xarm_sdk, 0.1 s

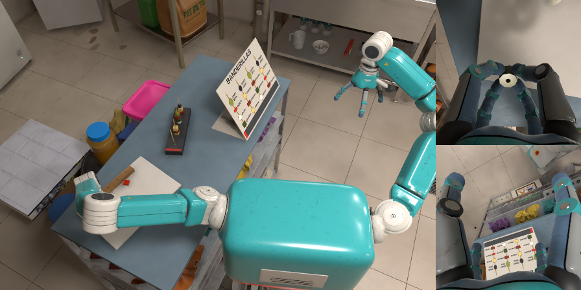R 438 -206 435, 0 0 -100, 0 100 0, 126, tips 0 -73 123, 72 0 123, 0 72 123, -72 0 123. L 94 685 104, 1 0 -100, 89 46 1, 18, tips 0 15 123, 16 0 123, 0 -17 123, -16 0 123. Base. Camera -491 124 1313, 61 11 -78, 12 -99 -5
right.set_servo_cartesian([438.2, -206.0, 434.9, 179.9, 0.0, 180.0])
right.set_gripper_position(850)
right.move_thumb(0.0, -72.6, 123.2)
right.move_index(72.4, 0.0, 123.3)
right.move_middle(0.0, 72.4, 123.3)
right.move_ring(-72.4, 0.0, 123.3)
left.set_servo_cartesian([94.4, 685.0, 104.2, 179.6, 0.3, 117.2])
left.set_gripper_position(124)
left.move_thumb(0.0, 15.1, 123.0)
left.move_index(15.5, 0.0, 123.3)
left.move_middle(0.0, -16.6, 122.9)
left.move_ring(-16.2, 0.0, 122.9)
base.move(0.0, 0.0, 0.0)

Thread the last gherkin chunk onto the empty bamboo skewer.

right.set_servo_cartesian([438.9, -205.1, 435.1, 179.9, -0.1, 180.0])
left.set_servo_cartesian([141.6, 664.4, 114.5, 179.6, 0.6, 117.2])
left.set_gripper_position(24)
left.move_thumb(0.0, 4.5, 117.7)
left.move_index(-1.1, 0.0, 114.3)
left.move_middle(0.0, -1.0, 114.8)
left.move_ring(-0.5, 0.0, 114.7)
base.move(0.1, 0.0, 0.0)
